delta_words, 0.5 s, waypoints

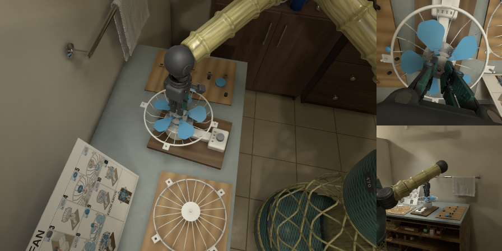R -5 750 512, 0 100 0, -46 0 -89, 18. Base. Camera 939, 3 86 50, 100 -4 0

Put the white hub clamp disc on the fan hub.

R down 13 close 17 B500500500
